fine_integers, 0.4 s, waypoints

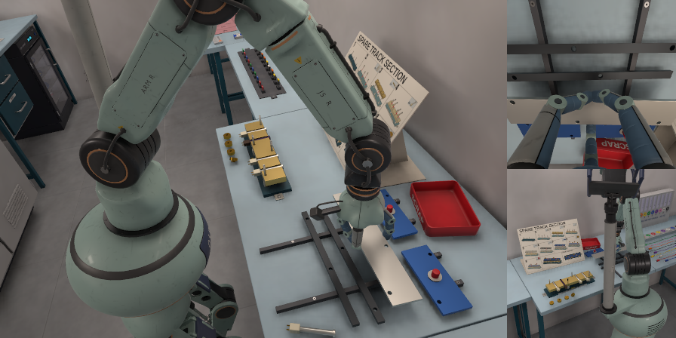R 414 -173 55, -1 1 -100, 49 87 0, 35, tips 0 -5 145, 5 3 145, -57 32 148. Base. Camera 179 -619 677, 7 77 -63, 97 -20 -13
41368,-17328,5472,-7994,-30222,-109,3493,0,-501,14456,486,343,14538,-5712,3195,14796,0,0,0

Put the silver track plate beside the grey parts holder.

42113,-18214,5172,-8016,-30370,-43,2016,0,1581,13063,-2284,-1333,12052,-2108,1181,14474,-22,4,1
